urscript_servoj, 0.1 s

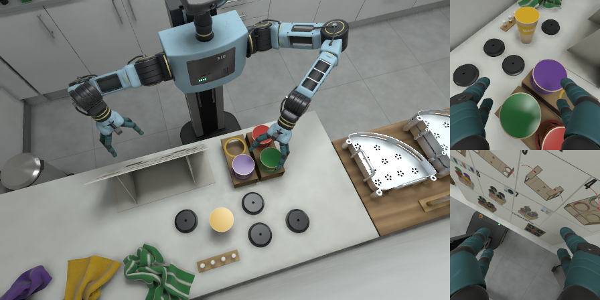R joints 135 112 -92 131 106 -115 91, 287 -404 231, 24 12 -96, 42 -91 -1, 103, tips 19 -60 131, 19 60 132, -19 60 131, -19 -60 131. L joints 119 49 -114 111 -72 43 -91, 514 66 178, 34 -54 -77, -84 -54 1, 104, tips 19 60 131, 19 -60 132, -19 -60 131, -19 60 131. Torso joints 657. Base. Camera 823 -209 1087, -39 14 -91, 36 93 -2
servoj([2.3563, 1.9623, -1.6035, 2.2893, 1.8578, -2.0038, 1.5796]) # right
rq_move(19) # right
set_thumb([0.019, -0.060, 0.131]) # right
set_index([0.019, 0.060, 0.132]) # right
set_middle([-0.019, 0.060, 0.131]) # right
set_ring([-0.019, -0.060, 0.131]) # right
servoj([2.0684, 0.8523, -1.9830, 1.9369, -1.2637, 0.7423, -1.5829]) # left
rq_move(18) # left
set_thumb([0.019, 0.060, 0.131]) # left
set_index([0.019, -0.060, 0.132]) # left
set_middle([-0.019, -0.060, 0.131]) # left
set_ring([-0.019, 0.060, 0.131]) # left
set_torso([0.657])
set_base([0.000, 0.000, 0.0000])

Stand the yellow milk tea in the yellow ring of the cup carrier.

servoj([2.3562, 1.9651, -1.6043, 2.2891, 1.8582, -2.0033, 1.5775]) # right
rq_move(18) # right
set_index([0.019, 0.060, 0.131]) # right
set_ring([-0.019, -0.059, 0.131]) # right
servoj([1.9916, 0.5644, -1.9440, 1.6928, -1.2820, 0.6383, -1.4982]) # left
set_middle([-0.019, -0.060, 0.132]) # left
